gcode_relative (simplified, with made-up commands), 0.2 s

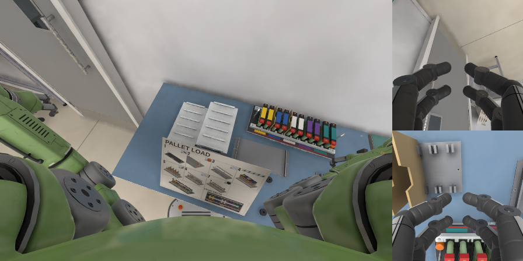R 267 -625 130, 1 1 -100, 33 95 1, 14, tips 18 -15 147, 18 15 146, -18 14 146, -18 -15 147. L 399 519 384, 38 32 -87, -65 76 0, 17, tips 18 16 146, 18 -17 147, -18 -17 146, -18 16 146. Base. Head 0 62. Camera 97 -1 824, 47 0 -88, 0 -100 0

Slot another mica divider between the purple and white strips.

T1 G91 G1 X-46.5 Y-24.2 Z-3.8 A-0.2 B0.1 C0.4 S14.0
T2 G91 G1 X0.0 Y0.0 Z0.0 A0.0 B0.0 C0.0 S17.0
